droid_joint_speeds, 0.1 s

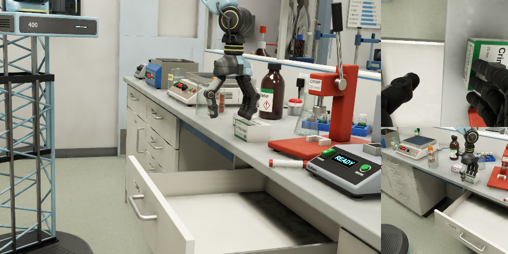R joints -18 63 -5 72 6 45 -48, 854 212 1028, 0 0 -100, 52 86 0, 80, tips 0 -53 176, 30 51 178, 0 51 178, -30 50 178. Torso joints 767. Camera 1707 -970 1269, -64 74 -20, 75 66 5

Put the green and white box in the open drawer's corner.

[-0.06, 0.05, 0.00, -0.13, 0.00, 0.09, 0.07, 0.42, 0.000, -0.030, 0.000, 0.000, 0.040, 0.000, 0.000, 0.040, 0.000, 0.000, 0.040, 0.000, 0.000]
